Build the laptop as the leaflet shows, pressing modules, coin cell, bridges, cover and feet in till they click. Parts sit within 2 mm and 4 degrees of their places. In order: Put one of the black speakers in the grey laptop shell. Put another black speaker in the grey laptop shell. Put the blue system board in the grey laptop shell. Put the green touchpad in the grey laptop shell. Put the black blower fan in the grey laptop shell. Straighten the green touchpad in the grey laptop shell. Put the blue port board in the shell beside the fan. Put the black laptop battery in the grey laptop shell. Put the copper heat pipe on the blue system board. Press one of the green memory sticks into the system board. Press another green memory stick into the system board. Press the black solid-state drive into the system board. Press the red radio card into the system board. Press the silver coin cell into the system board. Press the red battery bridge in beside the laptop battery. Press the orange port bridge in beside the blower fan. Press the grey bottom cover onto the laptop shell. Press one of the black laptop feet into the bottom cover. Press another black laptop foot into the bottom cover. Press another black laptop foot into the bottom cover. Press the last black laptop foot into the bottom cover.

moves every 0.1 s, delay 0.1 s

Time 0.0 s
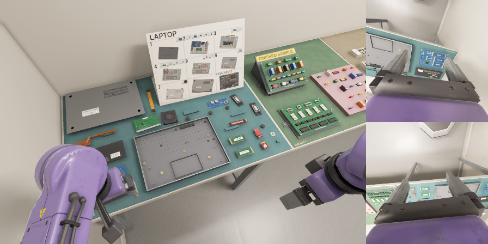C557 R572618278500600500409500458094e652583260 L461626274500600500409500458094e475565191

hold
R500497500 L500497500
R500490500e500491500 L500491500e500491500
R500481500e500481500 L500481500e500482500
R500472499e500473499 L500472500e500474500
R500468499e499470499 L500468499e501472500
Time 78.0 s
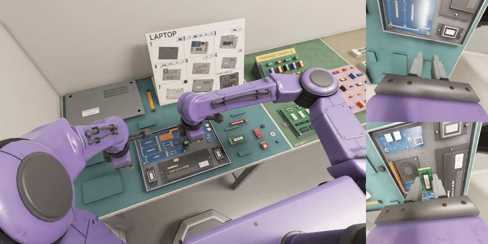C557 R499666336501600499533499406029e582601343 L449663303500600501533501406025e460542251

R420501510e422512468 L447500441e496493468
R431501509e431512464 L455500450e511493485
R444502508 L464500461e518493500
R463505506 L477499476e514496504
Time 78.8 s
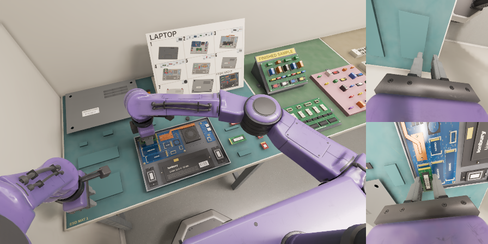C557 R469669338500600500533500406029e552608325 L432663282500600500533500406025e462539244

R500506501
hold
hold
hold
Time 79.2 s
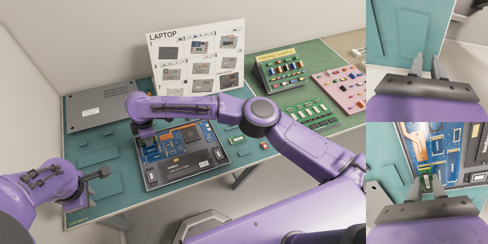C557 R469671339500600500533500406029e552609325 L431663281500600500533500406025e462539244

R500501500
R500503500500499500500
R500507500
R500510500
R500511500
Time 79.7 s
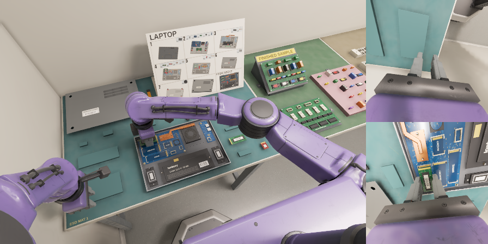C557 R469673339500600500534500406029e552610325 L431663281500600500533500406025e462539244

R500509500
R500506500
R500503500500500500510
R500501500500500500504
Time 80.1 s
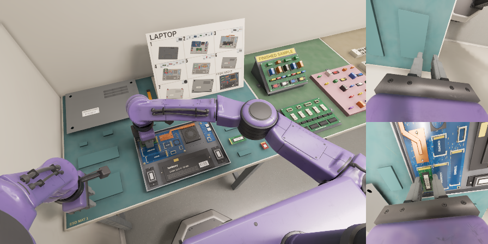C557 R469675339500600500534500406031e552611325 L431663281500600500533500406025e462539244

R500500500
R500497500
R500494500
R501493500
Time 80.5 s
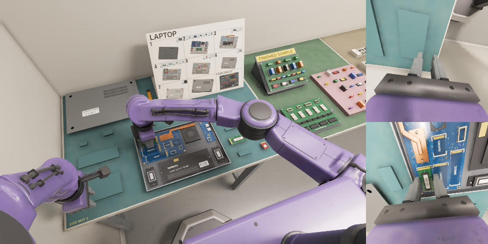C557 R469674339500600500534500406033e551610325 L431663281500600500533500406025e462539244

R501495500
hold
R500499500500500500467
hold
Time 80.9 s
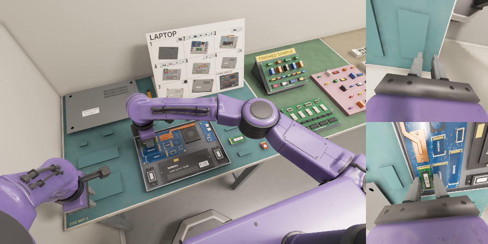C557 R469673339500600500534500406012e552610325 L431663281500600500533500406025e462539244

R500500500
R500503500
R500507500
R500511500
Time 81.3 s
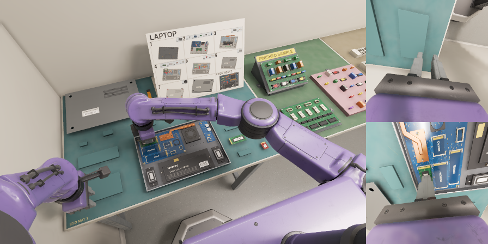C557 R469674339500600500534500406000e552610325 L431663281500600500533500406025e462539244

R500513500
R500516500
R500518500
R500518500
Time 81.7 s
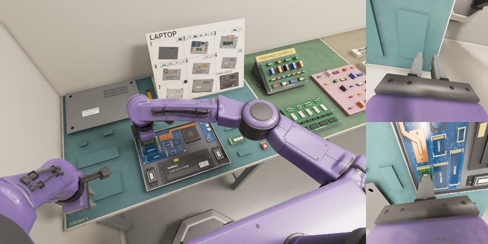C557 R469674339499600501534501406000e551610324 L432663281500600500533500406025e462539244

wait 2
R500517500
R500512500
R500507500
R500504500
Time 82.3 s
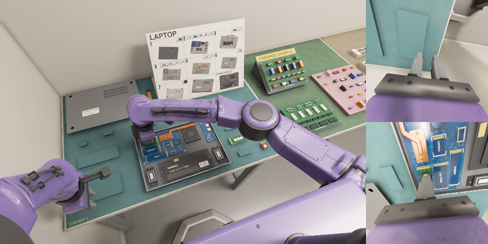C557 R469674339499600501534501406000e551610324 L432663281500600500533500406025e462539244

R500501500
hold
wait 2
R500495500
R500489500e500497501
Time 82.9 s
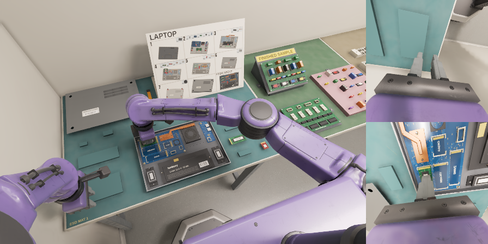C557 R469674339500600500534500406000e551609325 L431663281500600500533500406025e462539244

R500481500e502495502
R503477500
R510480500
R521486501
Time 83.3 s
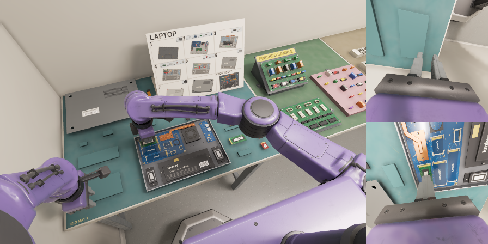C557 R470667339500600500534500406000e553607326 L431663281500600500533500406025e462539244

R539494501
R556498502500500500537e557489536
R571500501e572491537
R580500501e579493532
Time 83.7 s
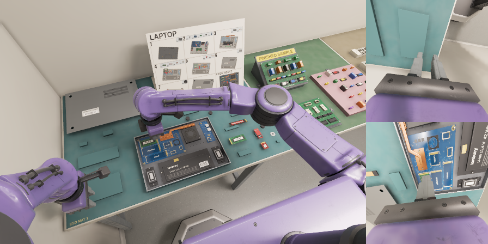C557 R485666340499600501534501406027e569603338 L431663281500600500533500406025e462539244

R585500500e582493524
R586500500e583495516 Le500500500
R587500500e584498508
R586500500e583498500 Le499498502
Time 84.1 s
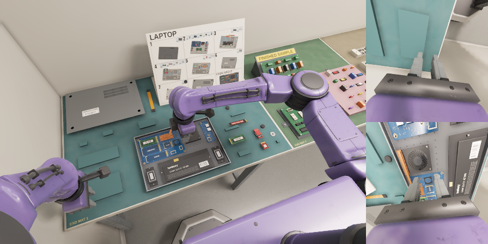C557 R509666341499600501534501406037e597602346 L431663281500600500533500406025e462539244

R587501501e584498491
R586502501e583500483
R582500500e580502476
R576501500e572504471
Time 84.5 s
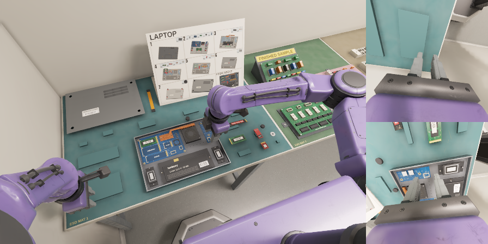C557 R540666343499600501534501406037e625602342 L431663281500600500533500406025e462539244

R561503500e556506473 Le500500501
R545507500
R527510500
R514514500
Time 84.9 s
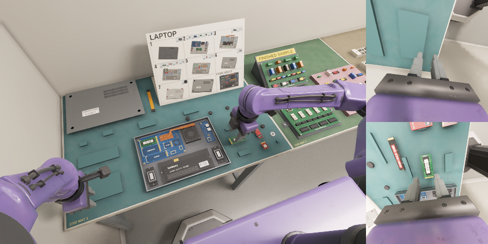C557 R557667343499600500534501406037e641604335 L431663281500600500533500406025e462539244

R506514500
R502512501 L500500500
hold
hold
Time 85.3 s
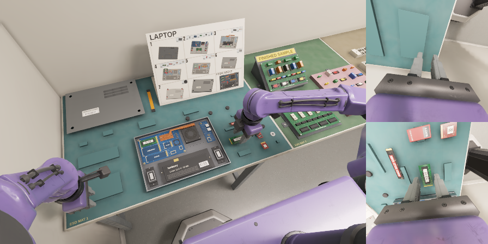C557 R559671344500600500534500406037e642605335 L431663281500600500533500406025e462539244

hold
hold
R499502500500501500500
R499503500
R499508500
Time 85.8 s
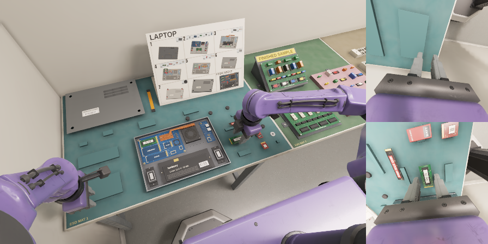C557 R559672344500600500533500406037e641605335 L431663281500600500533500406025e462539244

R500511500
R500512500500500499500
R500510500
R500506500
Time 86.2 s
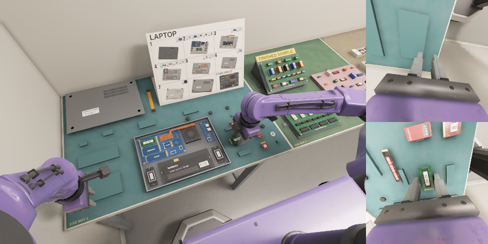C557 R559675344500600500533500406037e641606335 L431663281500600500533500406025e462539244

hold
R500501500
hold
R500500500500500500488
hold
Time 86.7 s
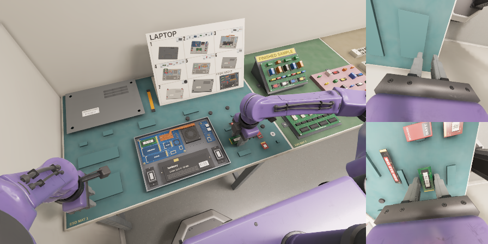C557 R559676344500600500533500406037e641607336 L431663281500600500533500406025e462539244

hold
hold
R500500500500500500495
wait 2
R500494500
R500487500
R500479500e504494498
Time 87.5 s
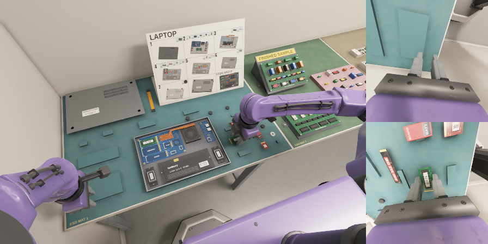C557 R559675344500600500533500406029e641606335 L431663281500600500533500406025e462539244

R499474499
R497476499500497500500
R494481499500494500500
R488489499500488500500
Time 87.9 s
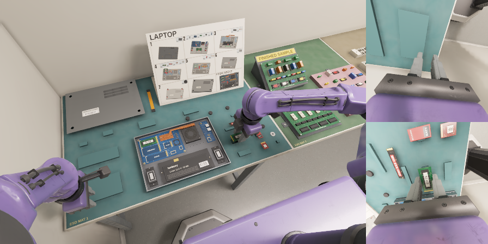C557 R558667344500600500536500407029e641603335 L431663281500600500533500406025e462539244

R482495498500481500500
R473498497500473500500
R467500496500465500500e468507517
R460500496500458500500e464509518
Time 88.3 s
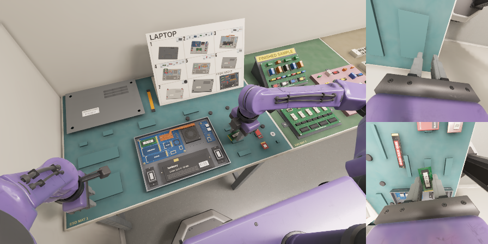C557 R552666343500600500555500416029e633603339 L431663281500600500533500406025e462539244

R455500495500453500500e458511518 Le499500500
R452500494500450500500e454511517
R450499493500449501500e452512514
R450500493500449501500e452515511
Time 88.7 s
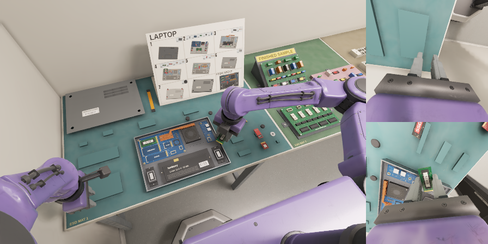C557 R537666341501600500590499456029e618606344 L431663281500600500533500406025e462539244

R450500494500448501500e450516508
R450500494500448500500e449516505
R450500494500448501500
R449500494500448501500
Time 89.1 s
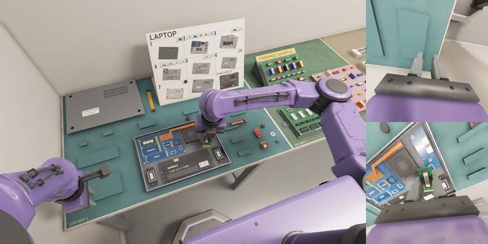C557 R519666338501600500598499521029e602611346 L431663281500600500533500406025e462539244

R450500494500448501500e451516496
R450500494500448501500e451517493
R450500494500448501500e449519489
R450500494500448501500e450516486
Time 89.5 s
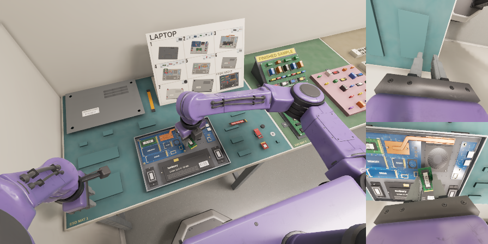C557 R504666335501600500574500567029e585616343 L431663281500600500533500406025e462539244

R450500495501448501500e449516482
R451500495501449501500e451512480
R453500495501450501500e452511477
R457500495500454500500e456509475
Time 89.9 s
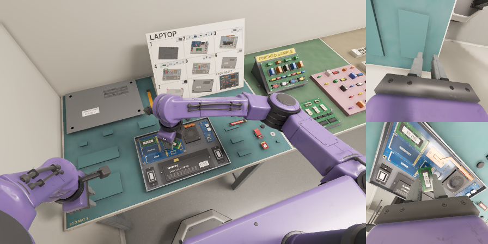C557 R488666333501600500524500597029e569621336 L431663281500600500533500406025e462539244

R462500496500459500500
R469500497500467501500
R476501498501474501500
R484504499501483501500
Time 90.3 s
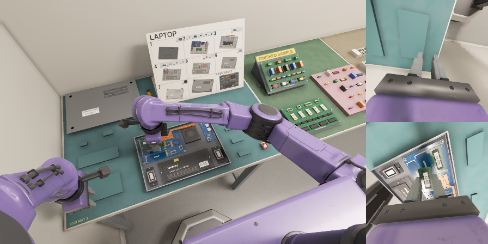C557 R476666330501600499479501598029e558622328 L431663281500600500533500406025e462539244

R490506499501489500500
R495510500
R498512500
R500511500
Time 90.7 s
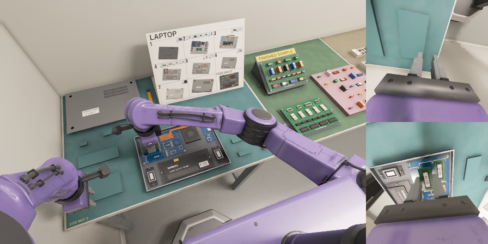C557 R472668330501600500466500594029e555623326 L431663281500600500533500406025e462539244

R500508500
hold
R500502500
hold
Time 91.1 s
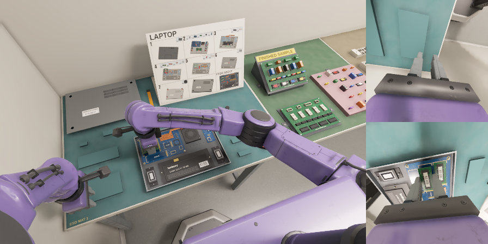C557 R472671330501600500466500594029e555623326 L431663281500600500533500406025e462539244

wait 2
R500501500
R499503500499500501500
R499506500
R499509500e500509497
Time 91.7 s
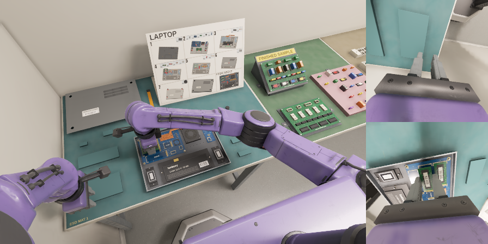C557 R472672330500600500466500594029e555624326 L431663281500600500533500406025e462539244

R500510500e500509497
R500508500
hold
R500502500500500500510
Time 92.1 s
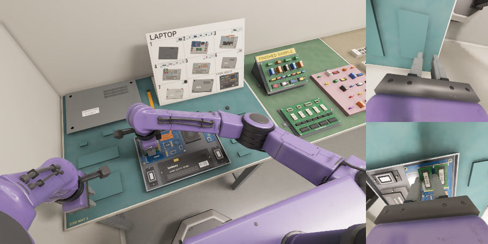C557 R472674330500600499466501594029e555626325 L431663281500600500533500406025e462539244

R500501500500500500504
R501500501
R500498501
R500496501
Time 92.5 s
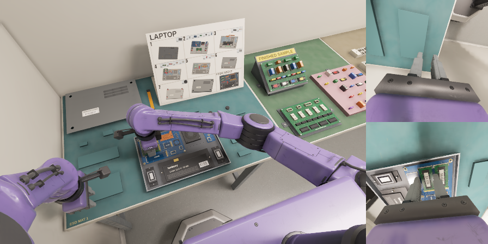C557 R472674330500600499466501594033e556626325 L431663281500600500533500406025e462539244

R500496500
hold
R501498500
R501499500500500500467
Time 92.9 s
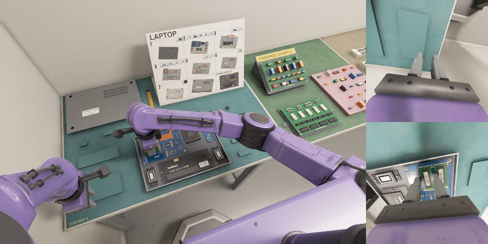C557 R472673330500600499466500594032e556626325 L431663281500600500533500406025e462539244

hold
hold
R500503500
R500507500
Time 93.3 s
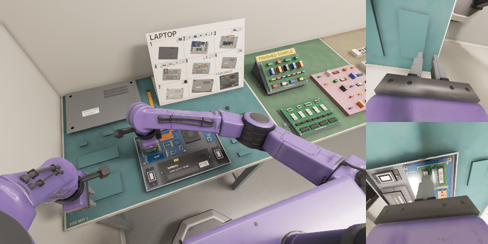C557 R472673330500600499466500594000e556626325 L431663281500600500533500406025e462539244

R500511500
R500513500
R500516500
R500519500
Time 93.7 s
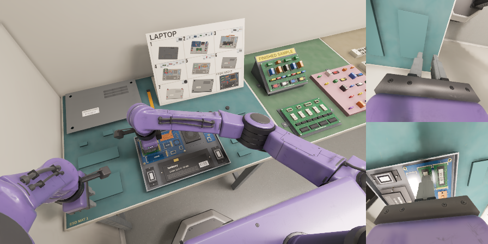C557 R472674330499600500466499594000e556626325 L432663281500600500533500406025e462539244

hold
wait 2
R500517500
R500512500
R500507500
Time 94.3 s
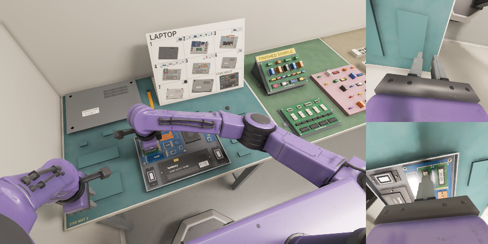C557 R472674330499600501466499594000e555626325 L432663281500600500533500406025e462539244

R500504500
R500502500
R500501500
hold
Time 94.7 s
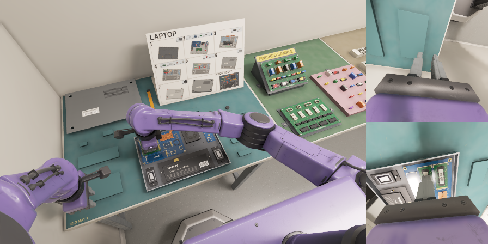C557 R472674330500600500466500594000e556625325 L431663281500600500533500406025e462539244

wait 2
R500496500e500502499
R500489500
R500481500
R502477500500501500500
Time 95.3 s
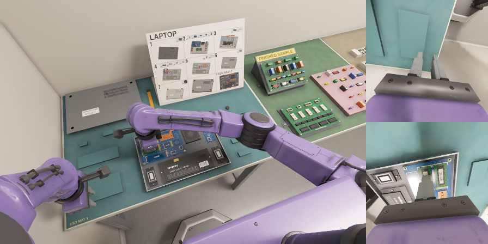C557 R472672330500600499466501594000e556625326 L431663281500600500533500406025e462539244

R509480502500504500500
R518486505500509500500
R534493511500517500500e533503522
R549497516500524500540e549505528
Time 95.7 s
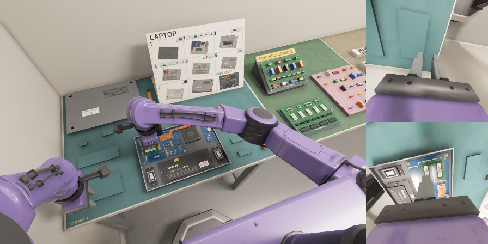C557 R477666332500600500475500597000e560622330 L431663281500600500533500406025e462539244

R565500521500531500540e564504532
R575500524500536500540e574499531
R580501525499540499540e579497525
R582500525499541499540e580493518
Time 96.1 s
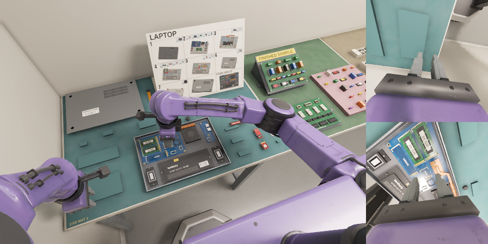C557 R495666339499600501506500600057e582623341 L431663281500600500533500406025e462539244

R582501525499541499511e579490511
R582501525499541499500e581491503
R583501525499541499500e579490496
R583500525499541499500e577489489
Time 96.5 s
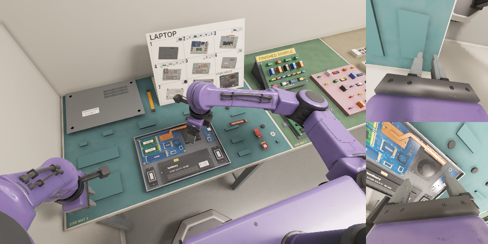C557 R521666348499600500550500586083e609621344 L431663281500600500533500406025e462539244

R582500525499541499500e573488483
R580500525499540499500e567489478
R572500523499536499500e558490476
R562501519500531499500e549491476
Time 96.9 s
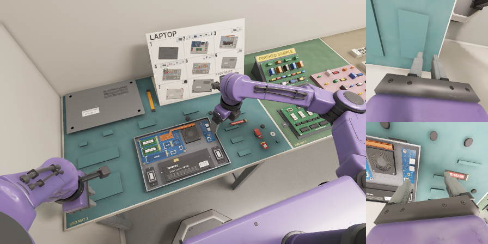C557 R548666357499600500583501555083e632617339 L431663281500600500533500406025e462539244

R546505514500523499500e534495481
R530510509500515499500e520501487
R516513505500508499500
R507515503
